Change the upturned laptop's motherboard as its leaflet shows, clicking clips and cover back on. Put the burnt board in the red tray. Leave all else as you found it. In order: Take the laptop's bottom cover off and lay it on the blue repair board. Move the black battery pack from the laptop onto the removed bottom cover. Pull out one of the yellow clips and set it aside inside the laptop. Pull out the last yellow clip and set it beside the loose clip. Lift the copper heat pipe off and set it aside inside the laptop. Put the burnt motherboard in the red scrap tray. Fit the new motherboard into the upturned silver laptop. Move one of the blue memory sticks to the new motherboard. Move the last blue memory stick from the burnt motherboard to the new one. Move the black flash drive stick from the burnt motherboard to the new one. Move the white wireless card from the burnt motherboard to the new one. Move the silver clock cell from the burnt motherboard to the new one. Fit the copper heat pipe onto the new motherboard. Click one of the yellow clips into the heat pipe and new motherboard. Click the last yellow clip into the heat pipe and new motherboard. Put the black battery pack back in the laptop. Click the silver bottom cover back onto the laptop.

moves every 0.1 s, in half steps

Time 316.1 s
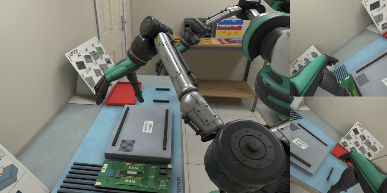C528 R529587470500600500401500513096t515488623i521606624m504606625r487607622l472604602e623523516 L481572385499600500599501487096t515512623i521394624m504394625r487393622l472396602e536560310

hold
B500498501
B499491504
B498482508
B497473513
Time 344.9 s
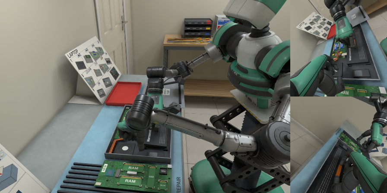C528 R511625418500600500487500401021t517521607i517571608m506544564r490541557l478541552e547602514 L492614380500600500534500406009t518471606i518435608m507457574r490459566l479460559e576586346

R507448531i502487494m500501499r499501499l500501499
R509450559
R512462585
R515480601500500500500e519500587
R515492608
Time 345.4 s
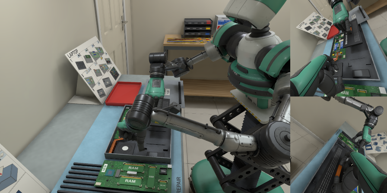C528 R514615437499600500486500401022t517521607i517571608m506545563r490542556l478542551e548601527 L492614381500600500534500406009t518471606i518435608m507457574r490459566l479460559e576586346

R515496608 L500498503
R517498607 L494498515
R515500608 L487500531
R514500610500500500500 L472500558
R514500610 L463502581
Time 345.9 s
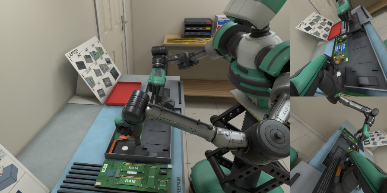C528 R517615464499600499486499401022t517521607i517571608m506545563r490542556l478542551e560600550 L488614389500600500534500406009t518471606i518435608m507457574r490459566l479460559e573586350

R515498608 L455502598e447494553
R515500608 L454504602
R515502608 L454512596498498501500
R514510607 L461524585
R514526597 L474530557
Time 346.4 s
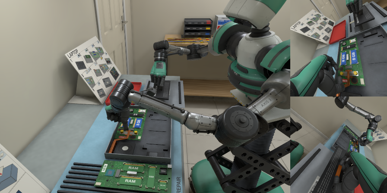C528 R520616491499600499486499401022t517521607i517571608m506545563r490542556l478542551e577592570 L477618412500600500534499406009t518471606i518435608m507457574r490459566l479460559e560585365

R512542578 L488528530
R509548549 L498520510
R503544523 L498508501
R501534507
R500524503t500511496i502490496
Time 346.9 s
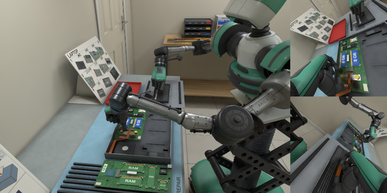C528 R522627500499600499486499401022t517521607i517571608m506545563r490542556l478542551e587587577 L475622415500600500534500406009t518471606i518435608m507457574r490459566l479460559e559587368

R500512500t500504499i501496499
Rt500499500i500500501
Rt500498500i500501500
Rt499497500i499502500
Rt499497501i499503501
Rt498495502i499506501m500500502r500499501l500499501
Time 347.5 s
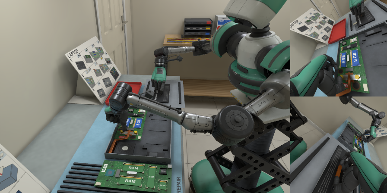C528 R522628500499600499486499401024t517519606i517572607m506545563r490542556l478542551e588587576 L476622414500600500534500406009t518471606i518435608m507457574r490459566l479460559e559587368

Ri499507501m500499506r501497503l500499504
Rt498495501i499507500r500499506l500499503
Rt498495500m500500506r500499505l501499505
Rt500495500m500500506l501499504
Rt500497500i500499500m500500505r500500505l501499505
